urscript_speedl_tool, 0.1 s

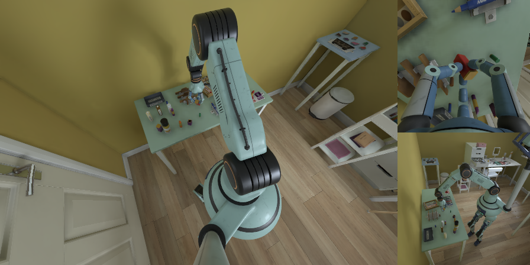R -7 682 605, 6 99 -12, -35 -9 -93, 18, tips 0 -11 144, 18 8 146, -18 8 146. Base. Camera 744, 0 88 47, 100 0 0

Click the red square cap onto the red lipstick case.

speedl(in_tool([0.000, 0.005, -0.001, -0.66, -0.28, -0.05]), a=5)
rq_move(250)
set_thumb([0.000, 0.000, 0.000])
set_index([0.000, 0.000, 0.000])
set_middle([0.000, 0.000, 0.000])
set_base([0.000, 0.000, 0.00])
